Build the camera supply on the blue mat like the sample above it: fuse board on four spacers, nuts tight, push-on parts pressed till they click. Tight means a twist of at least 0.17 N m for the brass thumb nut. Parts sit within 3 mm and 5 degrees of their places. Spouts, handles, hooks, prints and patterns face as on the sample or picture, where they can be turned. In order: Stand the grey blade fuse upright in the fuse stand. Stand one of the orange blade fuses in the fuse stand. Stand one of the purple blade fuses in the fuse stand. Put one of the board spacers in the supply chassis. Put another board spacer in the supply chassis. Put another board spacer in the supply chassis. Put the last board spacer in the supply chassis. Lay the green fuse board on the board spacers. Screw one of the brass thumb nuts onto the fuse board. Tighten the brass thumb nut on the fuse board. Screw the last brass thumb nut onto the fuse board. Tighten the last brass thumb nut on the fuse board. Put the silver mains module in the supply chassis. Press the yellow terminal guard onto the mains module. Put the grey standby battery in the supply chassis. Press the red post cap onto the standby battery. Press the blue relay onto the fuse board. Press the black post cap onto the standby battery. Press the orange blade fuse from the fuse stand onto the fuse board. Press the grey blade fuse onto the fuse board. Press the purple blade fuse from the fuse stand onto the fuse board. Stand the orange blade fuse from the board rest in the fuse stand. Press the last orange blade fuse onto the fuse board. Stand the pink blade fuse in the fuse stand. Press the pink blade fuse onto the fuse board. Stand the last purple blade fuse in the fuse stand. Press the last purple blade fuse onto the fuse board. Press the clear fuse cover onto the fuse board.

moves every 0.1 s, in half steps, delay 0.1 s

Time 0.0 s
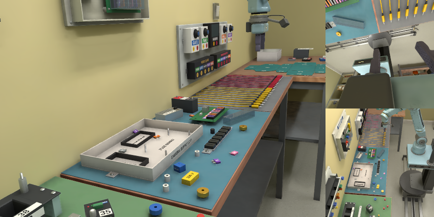C516 R586532535500600500547500588072e631435484

hold
B500504500
B500514500
B500527500
B500540500
B500550500
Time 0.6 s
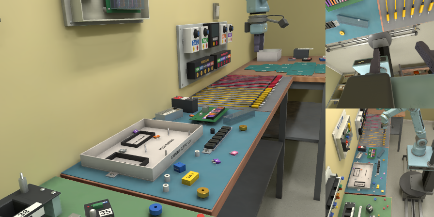C516 R583532528500600500547500588072e628435479

B500557500
B500559500
B500558500
B500553500
B500546500
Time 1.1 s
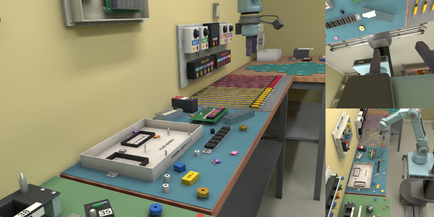C516 R568532501500600500547500588072e614435452

B500536500
B500523500
B500510500
hold
hold
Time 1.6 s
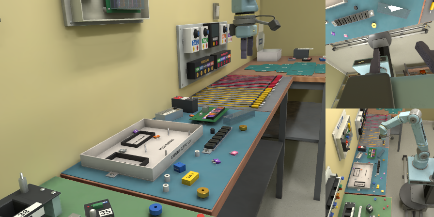C516 R562532488500600500547500588072e606435437

hold
hold
hold
R490504498500504500460
R479510491500510500460
R458522483500518500460
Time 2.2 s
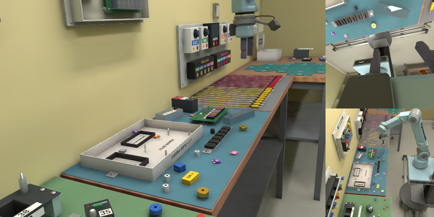C516 R561532489500600500548500588072e605436438

R442530477503524501465
R427538472503530501500
R421538468503536501500
R416542466503538501500
R418542465501536502500
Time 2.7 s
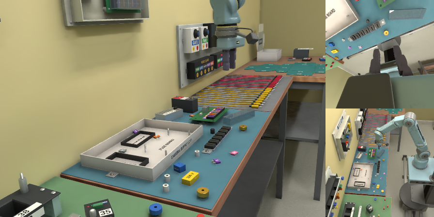C516 R545541482500600502568499573028e592441436

R419542467501534502500
R417540468503536501500
R417540468503536501500
R419542467501536502500
R420542469501536502500
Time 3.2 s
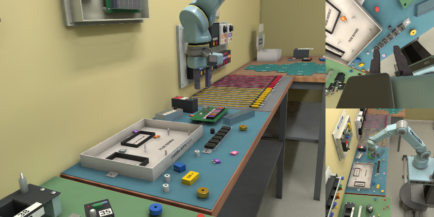C516 R522552473500600504589498546028e573452431

R419542467502536499500
R419540467503536501500
R419540467501536502500
R419542467501536502500
R418542470503536501500
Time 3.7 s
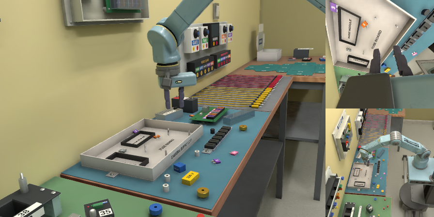C516 R499563464501600505599498513028e556469423

R419542467503534501500
R422540470503534501500
R435532475501528502500
R454524483501520502500
R476512490501510502500
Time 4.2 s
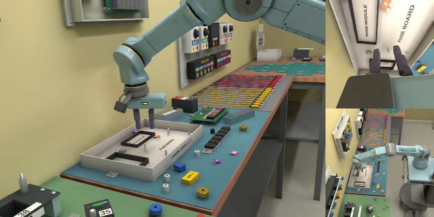C516 R478574455503600507598499481028e544490418

R492504497
hold
R501498502500500500500
hold
hold
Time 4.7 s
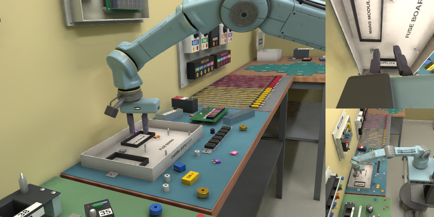C516 R475576454503600507597499476028e542494418

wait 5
R496496500500502500500
R488494497500506500500
R472506490502512499500
R458522483502518499500
R456532484502518499500
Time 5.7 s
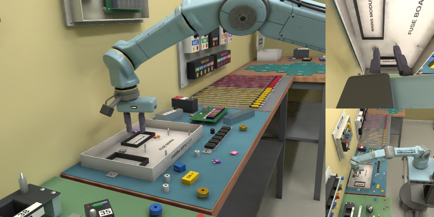C516 R472575453503600508596499471028e541498418

R462532488503516501500
R475528491503512501500
R487520495500506500500
R497508497
R500502500
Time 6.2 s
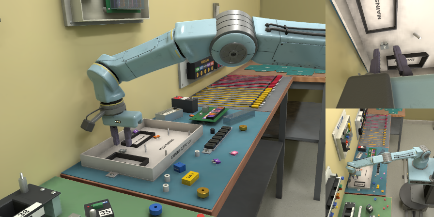C516 R464583450504600509591500459028e537513421

hold
hold
R497512499
R497524499501502502500
R502522499
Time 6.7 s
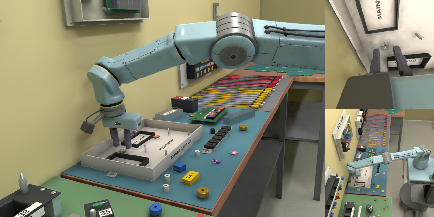C516 R463585450504600509591500459028e537514421

R506510498500500500500
hold
hold
R500502500500500500472
hold
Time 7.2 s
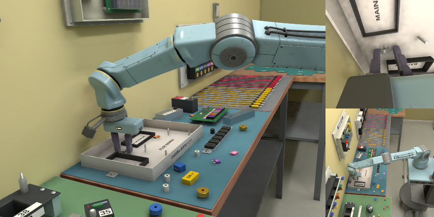C516 R464587450504600509591500459028e537515421

hold
hold
hold
hold
hold
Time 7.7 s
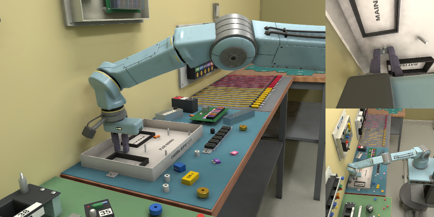C516 R464587450504600509591500459017e537515421

hold
R500490500
R504482500
R524476505
R544476512
R564478518500498500500
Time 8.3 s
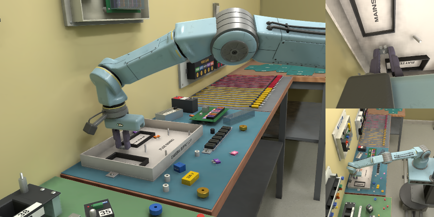C516 R466584450504600509591500459017e538510419

R576488520e521426474
R568502517
R551514513
R530518509
R512516503
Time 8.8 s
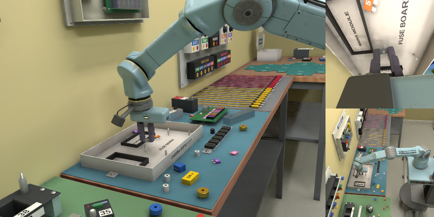C516 R483583455503600509592501460017e543493414

R503510501
hold
hold
hold
R500506500
R500512500
